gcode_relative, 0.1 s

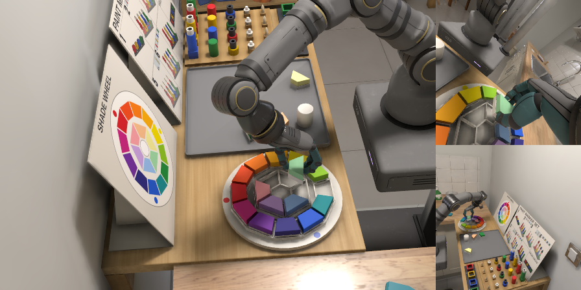R 367 242 89, 0 0 -100, -99 14 0, 24, tips 13 21 104, 18 57 105, 3 58 105. Base. Camera 468 880 865, 5 -67 -74, -100 2 -8

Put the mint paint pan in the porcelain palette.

G91 G1 X-1.9 Y2.3 Z-3.8 A0.0 B0.0 C1.8 S8.7
M100 (index) -0.1 -1.0 -1.0
